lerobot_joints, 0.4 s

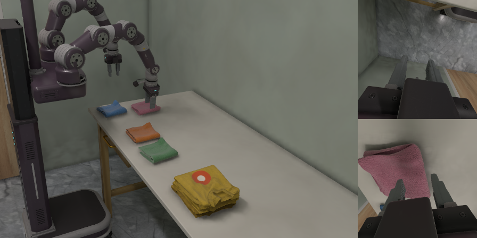R joints -16 63 12 74 18 29 -1, 516 -21 838, 0 16 -99, 2 -99 -16, 54. L joints 20 25 44 81 0 30 -109, 431 324 921, 0 0 -100, -100 -2 0, 40. Torso joints 773. Base. Camera -290 -1797 1648, 44 79 -42, 88 -48 3
{"right_j1.pos": -16.2, "right_j2.pos": 63.2, "right_j3.pos": 12.0, "right_j4.pos": 73.9, "right_j5.pos": 18.0, "right_j6.pos": 29.4, "right_j7.pos": -0.8, "right_grip.pos": 58, "left_j1.pos": 20.0, "left_j2.pos": 25.2, "left_j3.pos": 44.2, "left_j4.pos": 80.8, "left_j5.pos": 0.1, "left_j6.pos": 29.7, "left_j7.pos": -109.1, "left_grip.pos": 42, "t1.pos": 772.6, "forward.pos": 0.0, "left.pos": 0.0, "turn_left.pos": 0.0}

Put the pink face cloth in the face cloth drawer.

{"right_j1.pos": -15.9, "right_j2.pos": 63.3, "right_j3.pos": 12.1, "right_j4.pos": 73.9, "right_j5.pos": 17.8, "right_j6.pos": 29.2, "right_j7.pos": -0.9, "right_grip.pos": 58, "left_j1.pos": 20.0, "left_j2.pos": 25.2, "left_j3.pos": 44.2, "left_j4.pos": 80.8, "left_j5.pos": 0.1, "left_j6.pos": 29.7, "left_j7.pos": -109.0, "left_grip.pos": 42, "t1.pos": 772.6, "forward.pos": 0.0, "left.pos": 0.0, "turn_left.pos": 0.0}
